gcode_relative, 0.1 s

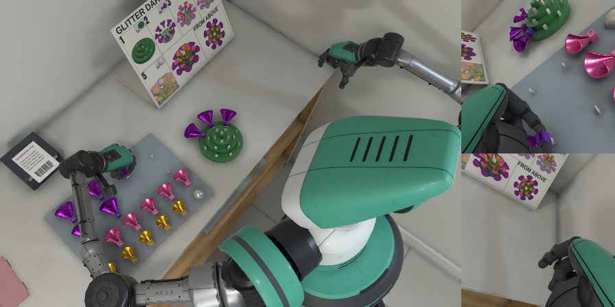R 388 -331 1032, -1 -1 -100, 100 -1 -1, 52, tips 15 1 125, 15 92 126, 6 43 74, -10 40 66, -22 39 59. L 537 287 839, 1 0 -100, -17 99 0, 2, tips 15 -34 124, 16 -58 125, 7 -44 70, -9 -40 62, -21 -40 56. Camera 27 384 1938, 31 -32 -89, -59 -80 8

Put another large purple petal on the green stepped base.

T2 G91 G1 X-0.1 Y-2.1 Z13.8 A0.0 B0.0 C0.7 S0.1
T2 M100 (middle) 0.0 -0.1 -1.7
